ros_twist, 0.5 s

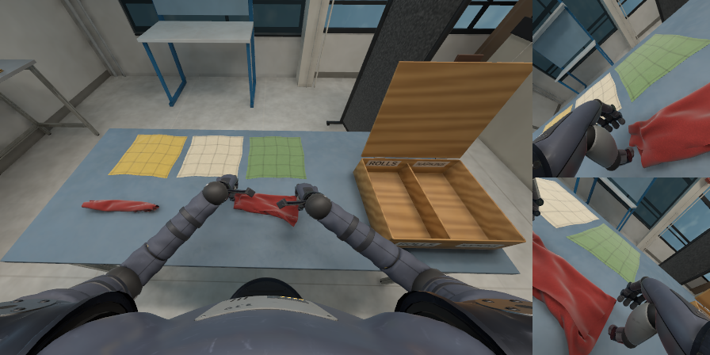R 466 -133 72, 6 0 -100, 100 -1 6, 43, tips 15 18 124, 21 76 125, 4 76 125, -12 76 121, -28 78 109. L 508 135 70, 6 0 -100, -100 1 -6, 42, tips 15 -18 124, 21 -76 125, 4 -76 125, -13 -76 122, -28 -78 109. Base. Head 0 54. Camera 123 0 715, 58 0 -81, 0 -100 0

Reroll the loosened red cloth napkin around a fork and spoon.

right_twist: {linear: {x: -0.021, y: -0.002, z: 0.001}, angular: {x: 0.00, y: -0.01, z: 0.00}}
right_gripper: {position: 0.043}
right_thumb: {thumb_x: 0.000, thumb_y: 0.000, thumb_z: 0.000}
right_index: {index_x: 0.000, index_y: 0.000, index_z: 0.000}
right_middle: {middle_x: 0.000, middle_y: 0.000, middle_z: 0.000}
right_ring: {ring_x: 0.000, ring_y: 0.000, ring_z: 0.000}
right_little: {little_x: 0.000, little_y: 0.000, little_z: 0.000}
left_twist: {linear: {x: -0.007, y: 0.006, z: 0.006}, angular: {x: 0.00, y: -0.02, z: 0.00}}
left_gripper: {position: 0.042}
left_thumb: {thumb_x: 0.000, thumb_y: 0.000, thumb_z: 0.000}
left_index: {index_x: 0.000, index_y: 0.000, index_z: 0.000}
left_middle: {middle_x: 0.000, middle_y: 0.000, middle_z: 0.000}
left_ring: {ring_x: 0.000, ring_y: 0.000, ring_z: 0.000}
left_little: {little_x: 0.000, little_y: 0.000, little_z: 0.000}
cmd_vel: {linear: {x: 0.000, y: 0.000}, angular: {z: 0.000}}
head: {pan: 0.00, tilt: 0.00}
